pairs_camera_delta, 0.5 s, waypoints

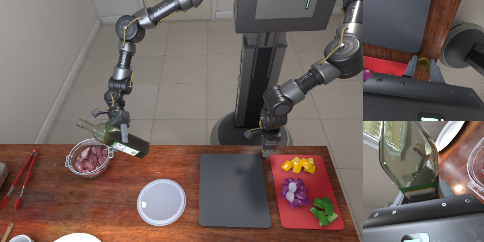R -233 87 1027, 22 84 -50, -65 51 56, 61. L 342 121 1114, 8 65 76, 6 -76 65, 31. Camera 963, -8 -65 -76

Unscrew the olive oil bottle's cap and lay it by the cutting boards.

R: position x=+1 y=-1 z=-1 rotation rx=-0.1 ry=+0.7 rz=-0.6 grip=-10 | L: position x=+0 y=-3 z=-3 rotation rx=-0.1 ry=-0.1 rz=+0.1 grip=+19
